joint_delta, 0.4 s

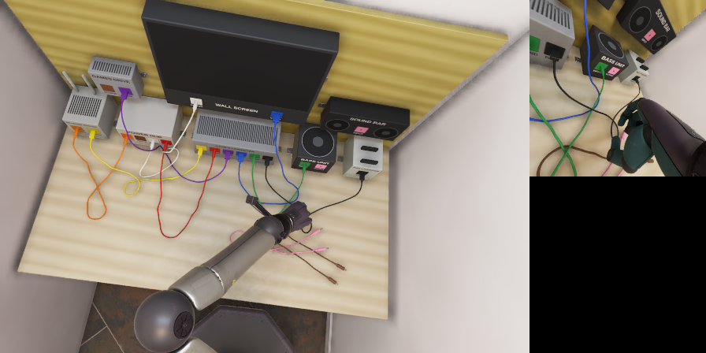R joints -43 50 -57 109 27 15 23, 553 -87 89, -5 -11 -99, 73 -68 4, 10, tips 17 30 106, 17 65 108, 6 44 74, -10 40 66, -21 39 60. Torso joints 620. Base. Camera 313 88 1158, 33 -7 -94, 11 -99 11

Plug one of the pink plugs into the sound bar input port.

R466563426499566581657501t500499500i500500500m500499499r500500499l499500499 B500500500
